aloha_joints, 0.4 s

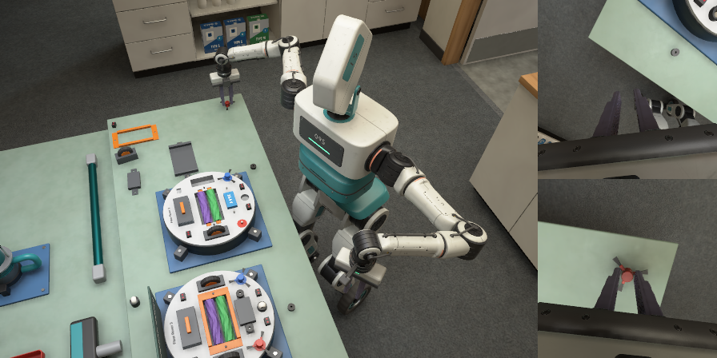R joints 93 133 -105 86 -91 76 -114, 38 -706 23, 0 0 -100, -92 39 0, 27. L joints 112 78 -96 110 100 -103 52, 382 399 208, 0 0 -100, 32 -95 0, 25. Torso joints 363. Base. Camera 948 705 1440, -41 -50 -77, -77 64 -1
[1.950, 1.368, -1.671, 1.927, 1.740, -1.799, 0.905, 0.20, 1.621, 2.325, -1.841, 1.506, -1.590, 1.334, -1.982, 0.21, 0.363, 0.000, 0.000, 0.000]

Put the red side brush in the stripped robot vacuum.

[1.950, 1.368, -1.671, 1.927, 1.740, -1.798, 0.905, 0.20, 1.610, 2.328, -1.823, 1.511, -1.585, 1.344, -1.981, 0.00, 0.363, 0.000, 0.000, 0.000]
